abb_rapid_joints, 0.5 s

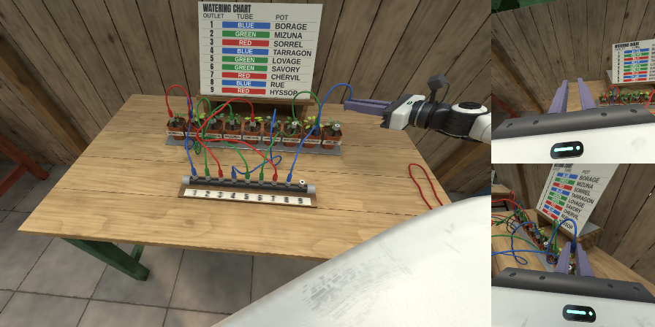R joints 120 106 -136 88 165 -27 -91, 506 -567 210, 92 24 -31, 25 -97 0, 13. L joints 95 50 -66 87 -104 51 -165, 700 217 505, 85 -39 -36, -42 -91 0, 24. Torso joints 405. Base. Head -25 49. Camera 140 -33 570, 59 -28 -76, -43 -90 0
T_ROB_R: MoveAbsJ [120.1,105.8,-135.9,88.0,165.1,-26.9,-91.2], vmax, fine, tool0;
T_ROB_R: g_MoveTo 13.4;
T_ROB_L: MoveAbsJ [95.1,49.9,-65.7,87.0,-104.1,51.2,-164.7], vmax, fine, tool0;
T_ROB_L: g_MoveTo 24.2;
Set_torso [404.6];
Set_base [0.0,0.0,0.0];
Set_head [-25.2,49.1];

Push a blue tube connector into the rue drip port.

T_ROB_R: MoveAbsJ [125.8,106.8,-140.7,87.4,162.5,-27.1,-90.1], vmax, fine, tool0;
T_ROB_R: g_MoveTo 0.4;
T_ROB_L: MoveAbsJ [95.2,49.8,-65.7,86.9,-104.0,51.3,-164.7], vmax, fine, tool0;
Set_torso [403.4];
Set_base [0.0,-0.1,0.0];
